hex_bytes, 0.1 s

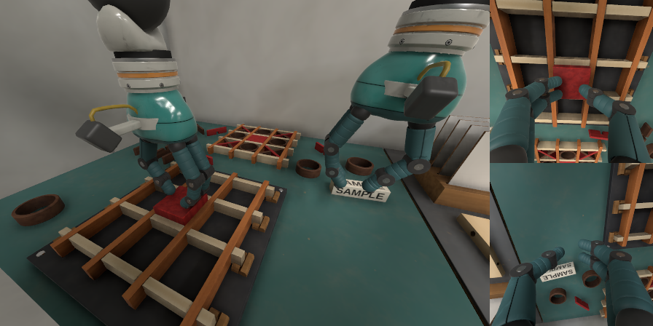R 154 138 198, -9 100 4, -91 -9 41, 20, tips 0 -19 145, 12 18 147, -12 18 147. L -102 172 211, 0 100 1, -91 0 41, 25, tips 0 20 144, 12 -22 145, -12 -21 146. Base. Head 10 30. Camera 1059, 0 50 87, 100 0 0

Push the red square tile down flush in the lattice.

800800800800800800D86800800800800800800800800800800801819800800800B87800800800800800800800800800800800800800800
